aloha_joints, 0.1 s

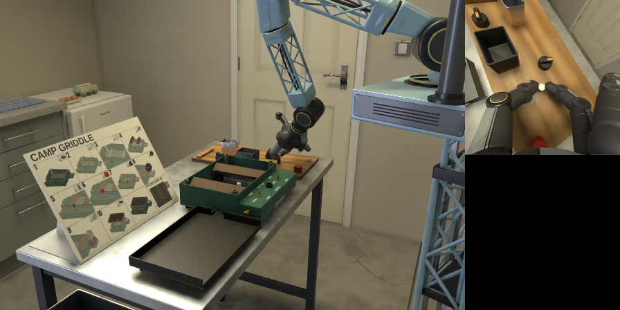R joints -35 64 -23 135 14 -48 113, 606 10 57, 64 -22 -74, -16 -97 16, 10, tips 0 -19 176, 30 116 164, 0 14 177, -30 120 161. Torso joints 701. Base. Camera -452 1228 611, 70 -64 -33, -68 -74 -1
[-0.612, 1.112, -0.397, 2.363, 0.248, -0.833, 1.981, 0.06, 0.000, -0.019, 0.176, 0.030, 0.116, 0.164, 0.000, 0.014, 0.177, -0.030, 0.120, 0.161, 0.701, 0.000, 0.000, 0.000]

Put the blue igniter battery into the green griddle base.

[-0.613, 1.090, -0.401, 2.374, 0.244, -0.825, 1.974, 0.00, 0.000, -0.011, 0.173, 0.030, 0.110, 0.168, 0.000, 0.004, 0.173, -0.030, 0.112, 0.167, 0.701, 0.000, 0.000, 0.000]
